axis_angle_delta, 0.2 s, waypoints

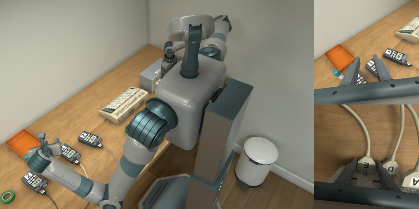R 450 -531 39, 0 0 -100, 6 100 0, 60. L 570 343 191, 62 -54 -58, -66 -75 0, 41. Base. Camera -262 686 1181, 39 -59 -70, -83 -55 0

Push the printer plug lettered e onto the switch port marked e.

right position: -1.5 0.1 4.0; rotation: 0.71 0.71 0.00 0.1
left position: 0.0 0.0 0.0; rotation: -0.93 -0.36 0.01 0.1
base: 0.0 0.0 0.0
